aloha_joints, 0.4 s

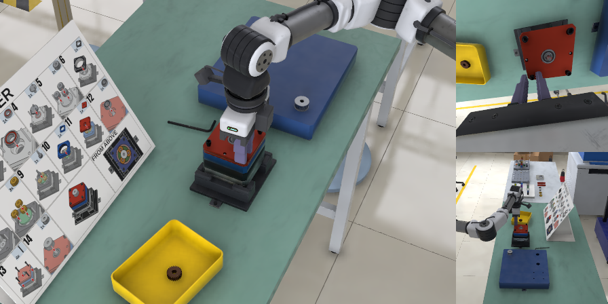R joints 17 94 -79 99 96 -100 -110, 668 278 120, 0 1 -100, 23 -97 -1, 17. Torso joints 616. Camera 203 979 1024, 39 -55 -73, -81 -59 1
[0.295, 1.632, -1.376, 1.736, 1.669, -1.743, -1.920, 0.16, 0.616]

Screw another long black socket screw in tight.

[0.291, 1.621, -1.358, 1.733, 1.661, -1.763, -2.746, 0.00, 0.612]
